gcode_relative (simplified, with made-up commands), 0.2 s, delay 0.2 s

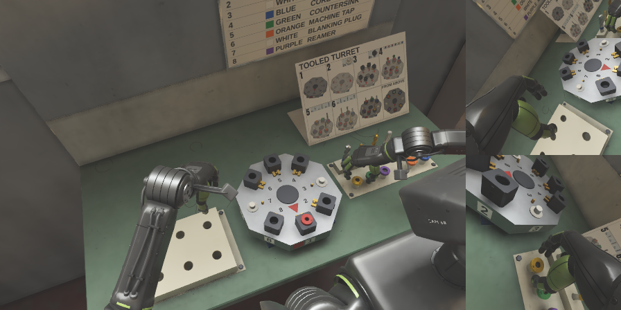R 394 -158 58, -1 0 -100, 71 71 -1, 45, tips 15 17 124, 24 76 125, 6 77 125, -10 40 66, -21 39 60. L 380 312 276, 0 0 -100, -86 51 0, 58, tips 15 -10 125, 24 -83 126, 6 -83 125, -10 -40 66, -21 -40 59. Base. Camera -42 339 929, 61 -15 -78, -34 -93 -10

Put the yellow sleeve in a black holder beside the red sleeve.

T1 G91 G1 X0.0 Y-0.3 Z-0.4 A0.0 B0.0 C0.0 S44.9
T2 G91 G1 X0.0 Y0.0 Z0.0 A0.0 B0.0 C0.0 S58.1
